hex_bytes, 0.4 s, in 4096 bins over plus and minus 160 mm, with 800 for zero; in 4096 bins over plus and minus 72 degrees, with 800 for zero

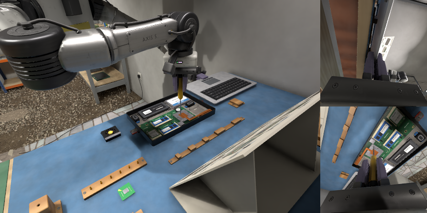R 49 241 493, 0 100 0, -98 0 20, 16. L 219 394 877, 55 0 -83, 0 -100 0, 5. Base. Camera 406, -4 54 84, 100 7 0

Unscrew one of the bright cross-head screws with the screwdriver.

7BC7DA90180280180DFFF8027FC802800800800FFF800800800
